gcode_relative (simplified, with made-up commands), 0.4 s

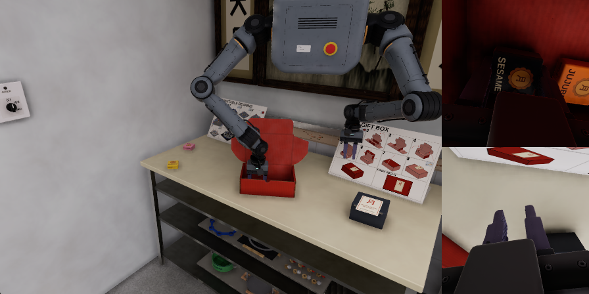R 96 -200 945, -11 -4 -99, -10 -99 5, 27. L -87 198 827, 14 2 -99, 16 -99 0, 58. Base. Camera -1285 -37 1533, 87 30 -39, 32 -95 -2

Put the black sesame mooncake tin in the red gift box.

T2 G91 G1 X-0.5 Y-0.5 Z-2.6 A0.0 B0.0 C0.0 S71.7
